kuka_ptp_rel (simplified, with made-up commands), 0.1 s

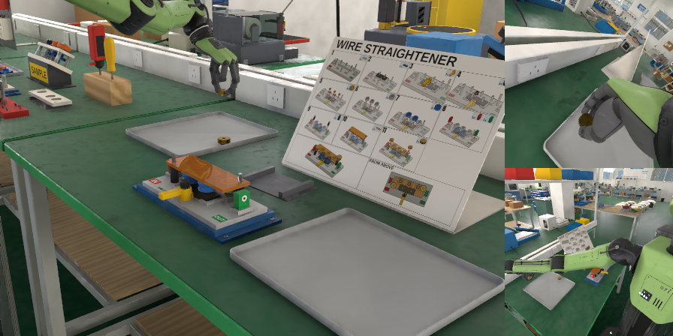R joints 41 50 35 -99 105, 367 -692 93, 1 0 -100, -83 -55 0, 22, tips 15 26 124, 25 62 126, 7 64 125, -10 42 56. Torso joints 721. Base. Camera -1037 -208 423, 87 -35 -35, -37 -93 1

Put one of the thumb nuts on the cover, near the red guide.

PTP_REL {A1 0.05, A2 0.07, A3 -0.18, A4 0.14, A5 -0.09}
GRIP(7.2)
SET_thumb({thumb_x 1.0, thumb_y 2.0, thumb_z 0.0})
SET_index({index_x 0.0, index_y -1.0, index_z 0.0})
SET_middle({middle_x -0.7, middle_y -1.1, middle_z -1.0})
SET_torso({t1 9.1})
